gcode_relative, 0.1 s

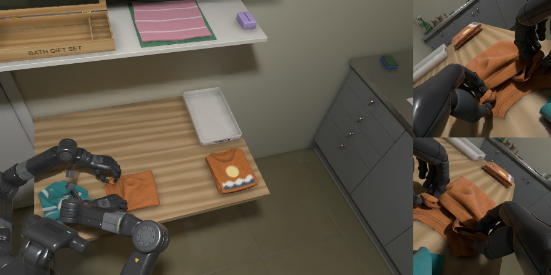R 490 86 37, 24 0 -97, 85 -48 21, 18, tips 15 30 125, 21 64 125, 4 64 125, -12 64 121, -27 66 109. L 575 189 35, 4 -24 -97, -63 75 -21, 20, tips 15 -30 124, 21 -64 125, 4 -65 125, -12 -65 122, -28 -67 109. Base. Camera 113 -450 1244, 57 28 -77, 53 -84 9

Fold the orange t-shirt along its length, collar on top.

T1 G91 G1 X-1.9 Y1.8 Z0.6 A1.0 B1.2 C0.0 S22.2
T1 M100 (thumb) 0.0 -1.3 0.0
T1 M100 (index) 0.0 1.1 0.0
T1 M100 (middle) 0.0 1.2 0.0
T2 G91 G1 X-2.6 Y1.6 Z0.4 A0.9 B1.2 C0.0 S22.3
